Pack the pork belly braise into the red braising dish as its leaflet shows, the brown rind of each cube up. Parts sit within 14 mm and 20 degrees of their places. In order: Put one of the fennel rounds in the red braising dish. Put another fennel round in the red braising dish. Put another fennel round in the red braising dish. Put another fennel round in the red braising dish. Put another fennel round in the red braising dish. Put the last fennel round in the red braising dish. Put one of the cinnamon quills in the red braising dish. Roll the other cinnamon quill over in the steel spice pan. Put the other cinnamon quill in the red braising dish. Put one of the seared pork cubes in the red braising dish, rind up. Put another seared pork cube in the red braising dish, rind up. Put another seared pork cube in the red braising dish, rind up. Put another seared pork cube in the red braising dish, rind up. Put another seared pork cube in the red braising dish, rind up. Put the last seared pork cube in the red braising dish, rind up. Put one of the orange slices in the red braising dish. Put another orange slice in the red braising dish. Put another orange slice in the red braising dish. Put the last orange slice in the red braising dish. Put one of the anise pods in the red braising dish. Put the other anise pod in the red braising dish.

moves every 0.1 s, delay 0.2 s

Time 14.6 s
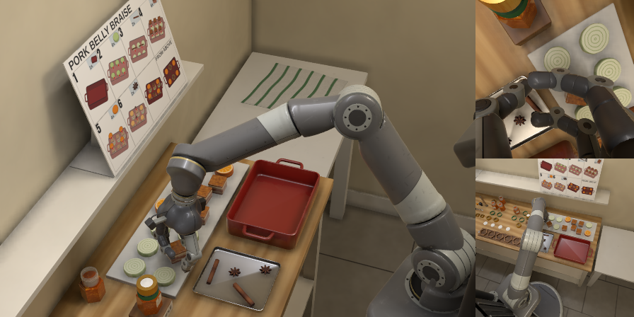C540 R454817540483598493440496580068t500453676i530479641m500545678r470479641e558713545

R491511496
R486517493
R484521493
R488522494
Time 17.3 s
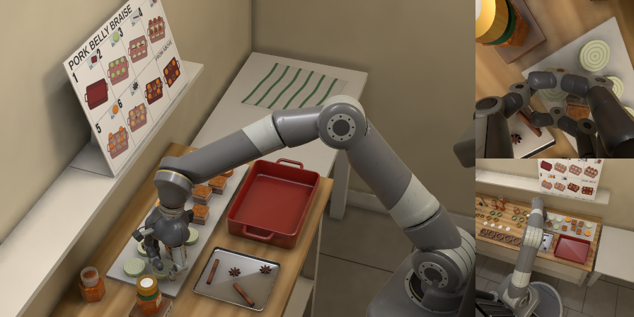C540 R447822537483598493441496581049t500462677i530479641m500535681r470479641e550719544

R535487541499514499500t500507499
R538496544499517499500
R538500544499519499500
R538500544499519499500
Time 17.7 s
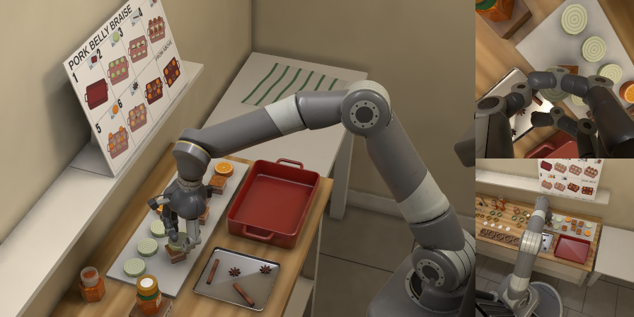C540 R459812551483598496457496590048t500465677i530479641m500536681r470479641e562710545

R538500544499520499500
R538500544499520499500e523491502
R538499544499520499500e522492502
R539499545500520499500e519493500
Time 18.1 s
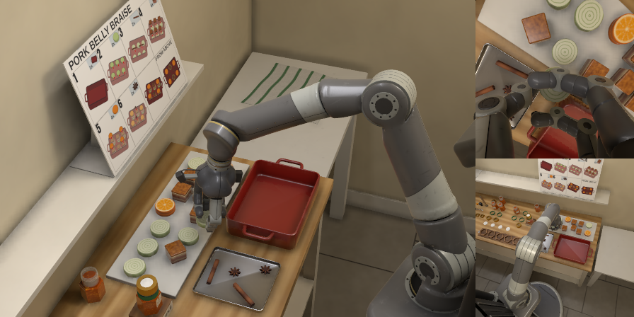C540 R476812570482598499486498599048t500465677i530479641m500536681r470479641e573704545

R538500544500519500500
R537501543499518500500
R536505541499516499500
R532508538500513499500
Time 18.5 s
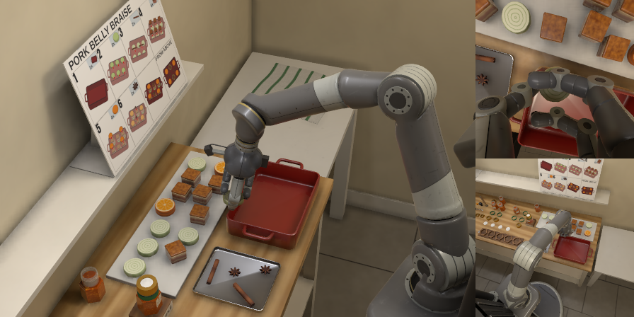C540 R493812590482598503516499599048t500465677i530479641m500536681r470479641e583701545

R525509528500509500500
R517507519500506500500
R508504509
hold
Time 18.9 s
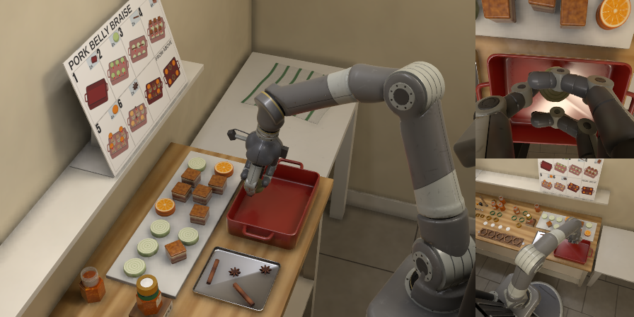C540 R506815605483598505533501594048t500465677i530479641m500536681r470479641e587701548

R500500500
hold
R500501500
R499508499
R499516498
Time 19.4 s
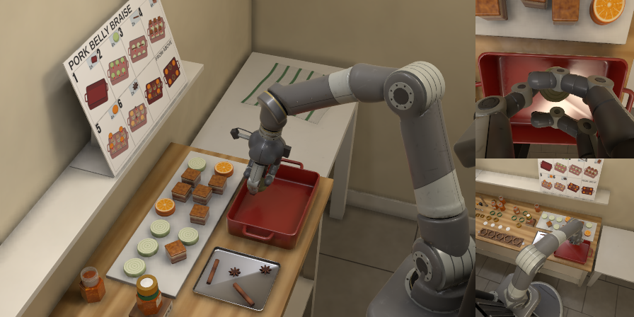C540 R507816606484599506534500594048t500465677i530479641m500536681r470479641e587701548

R499524498
R499528499501500500500
R500525500e496507512
R501519500e498506510
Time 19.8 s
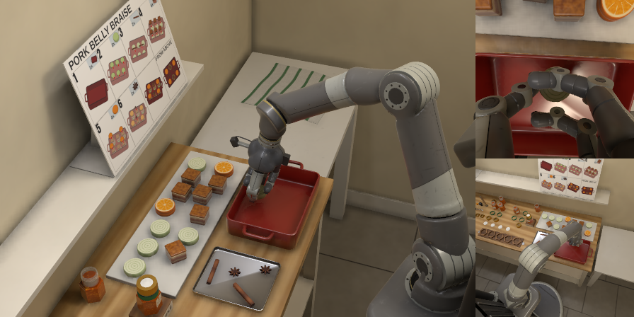C540 R507824605484599506534500594048t500465677i530479641m500536681r470479641e585703551

R501513501
R499510499
R499505499
hold
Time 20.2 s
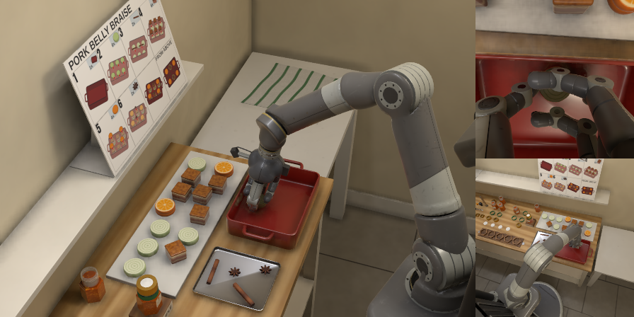C540 R507832606484599506534499594048t500465677i530479641m500536681r470479641e583706555

hold
Rt500489500m500508500
Rm500509501
Rt500488500m500509501
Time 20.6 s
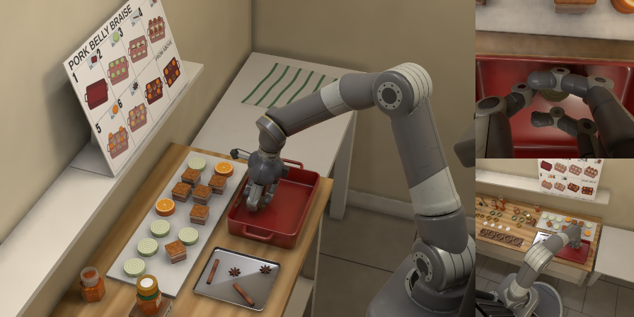C540 R507833605484598507534499594048t500465677i530479641m500537681r470479641e583706555

Rt500490499m500505499
Rt500496499m500504498
Rt500500499m500504499
Rt500503500m500502499
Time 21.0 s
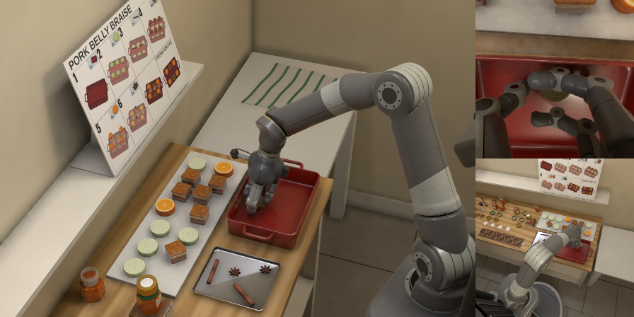C540 R507833605484598507534499594069t500452676i530479641m500545681r470479641e583706555

Rm500500499
Rm500500499
Rm500499499
Rt500501500
hold
R500498500
R500489500
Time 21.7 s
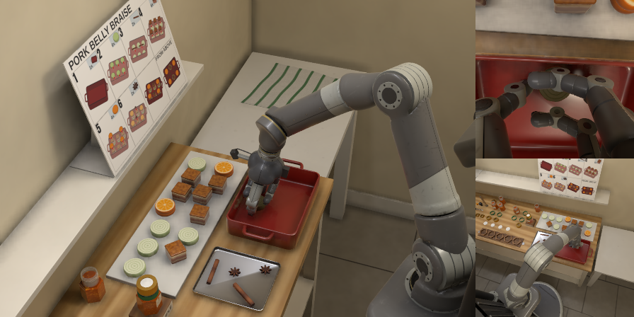C540 R507833605484598507534499594068t500455676i530479641m500546679r470479641e583706555

R500476500
R496462497500502501500
R489456493500504501500
R473467482501508502500
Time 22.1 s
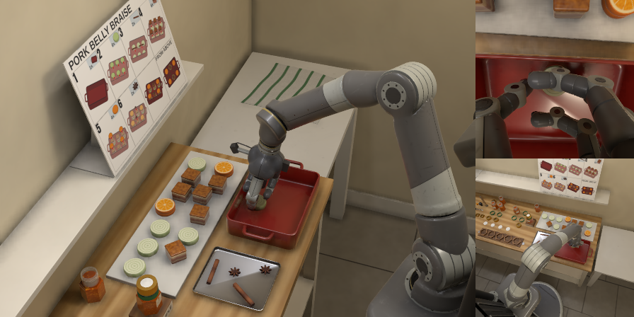C540 R507826605484598507535499594068t500455676i530479641m500546679r470479641e584704553

R458485472503513504500
R450496467504516504500
R449499466504518505500
R450501467505519505500e472505484
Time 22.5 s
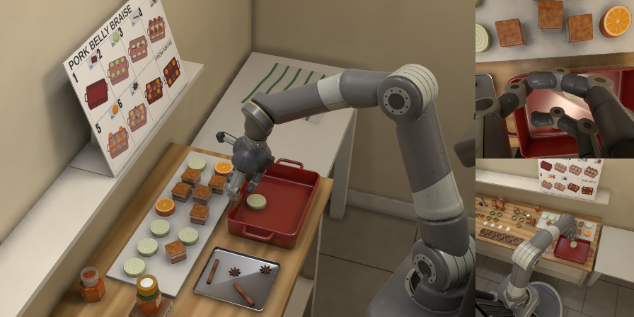C540 R493814597481597512549499587068t500455676i530479641m500546679r470479641e582700544

R451501468506518505500
R451501467506518505500
R451501467506518504500
R453505468506516503500
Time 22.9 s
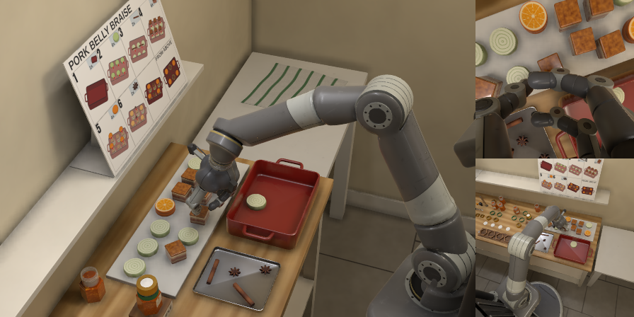C540 R471814583479595525571497570068t500455676i530479641m500546679r470479641e570703537

R456510471506514503500
R465512477505510502500
R476512484503506501500
R488508493502503501500
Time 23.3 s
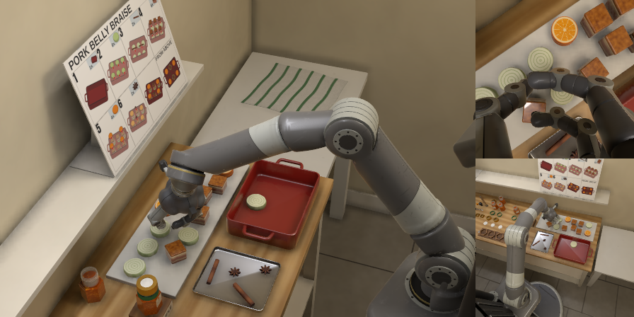C540 R451817569482591537586496551068t500455676i530479641m500546679r470479641e552710527

R496503498501501501500
hold
hold
R497503506
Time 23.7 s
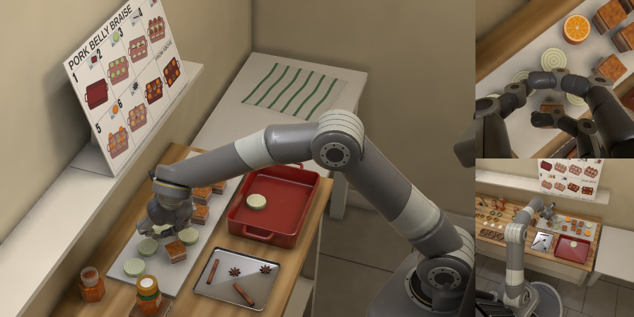C540 R446820567483590539588495547068t500455676i530479641m500546679r470479641e545715524

R493507513
R489513520499500500500
R488517522e488517517
R491518517
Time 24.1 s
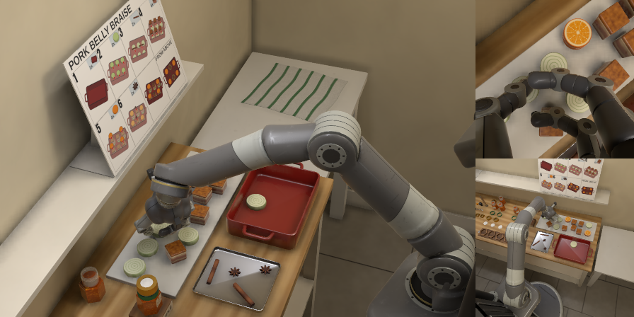C540 R444822570483590539588496547068t500455676i530479641m500546679r470479641e544717525

R494517511
R497514504
R499511502
R500506501
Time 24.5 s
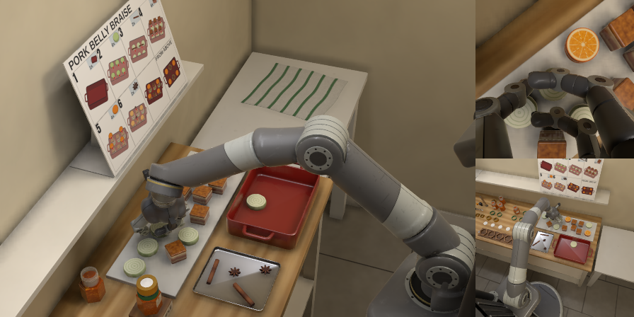C540 R440830577484591539588496547068t500455676i530479641m500546679r470479641e539724530

hold
hold
Rm500493500
Rt500511500m500495501
Rm500495501
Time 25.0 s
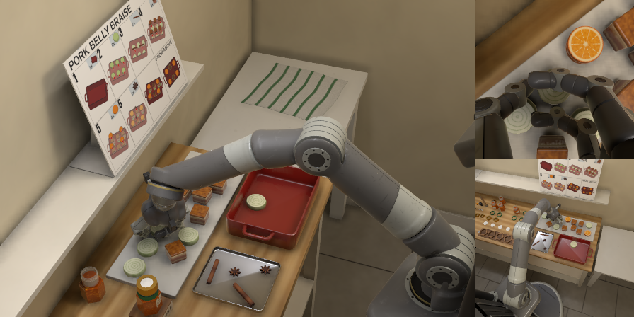C540 R440831577483591539588497548067t500455676i530479641m500546679r470479641e538725531

Rm500495501
Rm500494500
Rm500494500
Rm500494500
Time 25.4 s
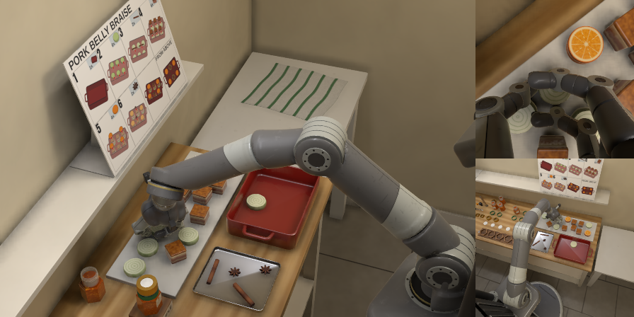C540 R440831577482591539588497548054t500463676i530479641m500540680r470479641e538725531

Rm500494500
Rm500495500
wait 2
R502493499
R505484498
R511473496
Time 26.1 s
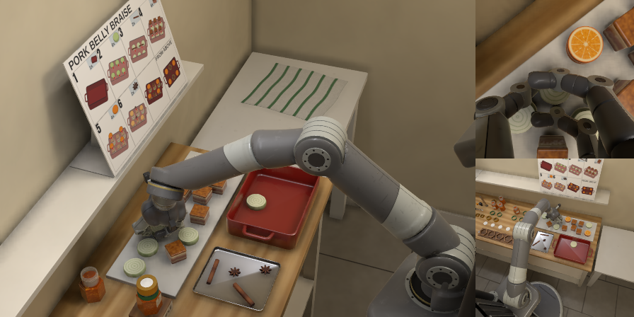C540 R440831577483591539588496548050t500464676i530479641m500537680r470479641e538725531

R520467495
R530464499
R539468505
R543481518499500500500
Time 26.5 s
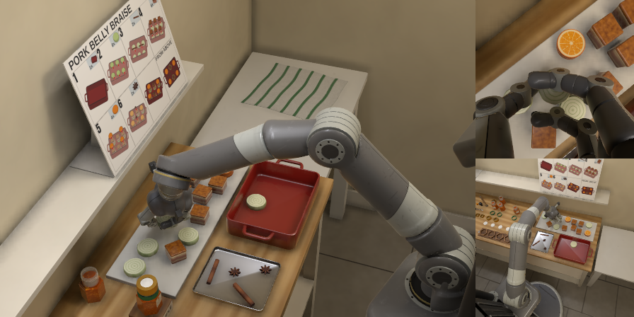C540 R446819575483590539588496548050t500464676i530479641m500537680r470479641e544717529

R543493530
R543499536499501500500
R543500536e527488511
R543500536500501501500e527489511
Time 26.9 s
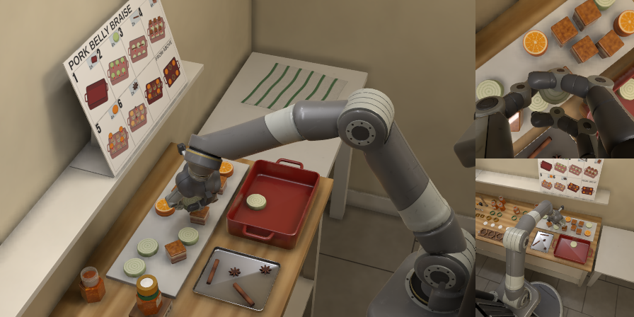C540 R465812585482591538588497548050t500464676i530479641m500537680r470479641e559706529

R543500536
R543500535499501500500
R542500535
R542500536499501500500
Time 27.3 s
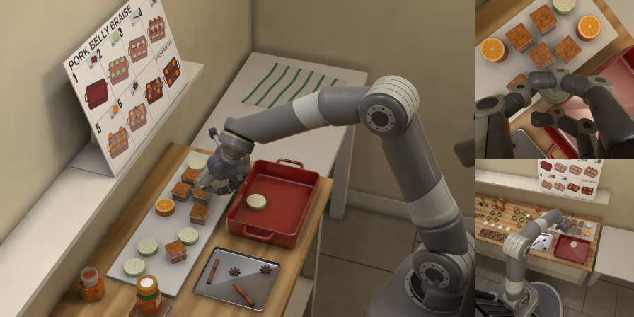C540 R484812600481590538588499547050t500464676i530479641m500537680r470479641e571701533

R542501535
R541505532
R537507527500501501500
R528508519
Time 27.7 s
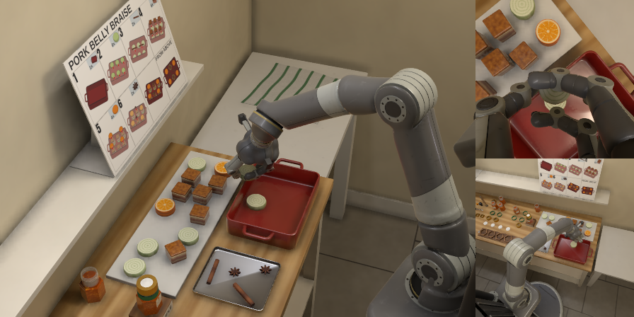C540 R503813615481591537589499546050t500464676i530479641m500537680r470479641e580698536

R519507513
R509505506
hold
hold
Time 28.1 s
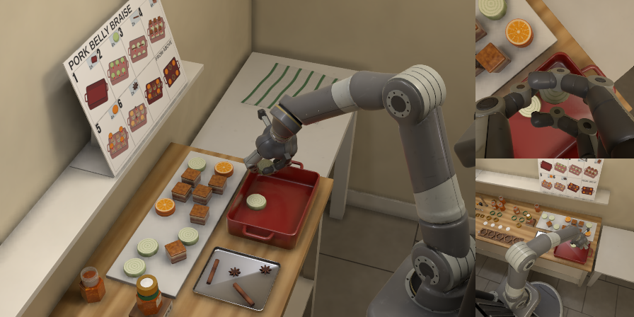C540 R514816623481591537589500546050t500464676i530479641m500537680r470479641e584698539

R500507499
R500516499
R500525499
R500528499
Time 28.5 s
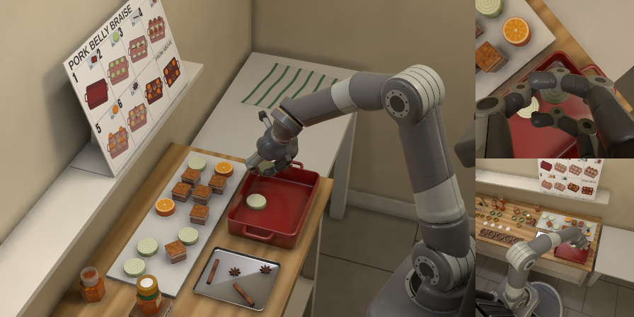C540 R514819623481591537589500545050t500464676i530479641m500537680r470479641e584698539

R500524500501500500500e491507510
R500517500e494505508
R501513500e494504505
R501510500e495504503
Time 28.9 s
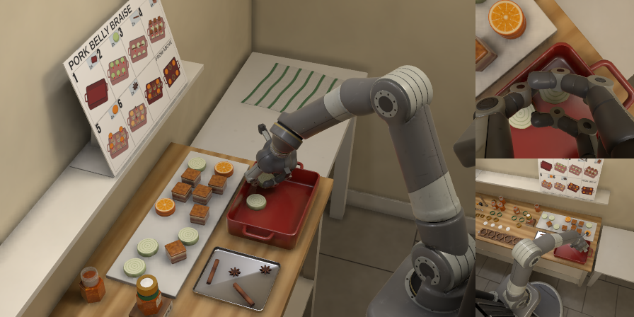C540 R514829623481591538589500545050t500464676i530479641m500537680r470479641e579701544

R500506499e497502501
Re499501500
hold
hold
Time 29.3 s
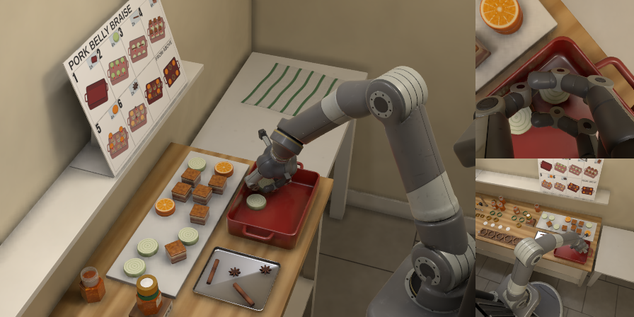C540 R514833623481590538589500546050t500464676i530479641m500537680r470479641e577703545

Rt500491500m500507500
Rt500489500m500508500
Rt500489500
Rt500494499m500505499
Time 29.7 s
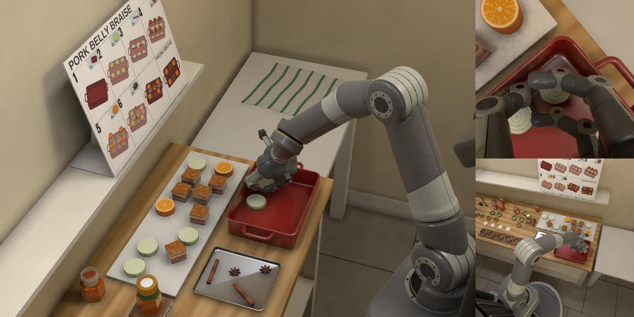C540 R514833623481590538589500545054t500461676i530479641m500539680r470479641e577703545

Rt500500499m500502499
Rt500503500m500500499
Rt500505500m500499499
Rt500503500
Rt500501500m500500499
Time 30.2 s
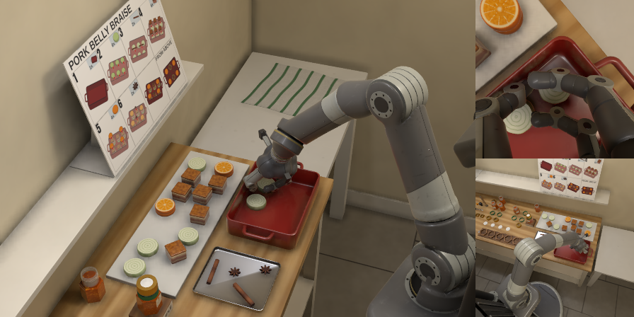C540 R514833623481590538589500545067t500455676i530479641m500545680r470479641e578703545

hold
hold
R500490500
R499478500
R498464498499500499500
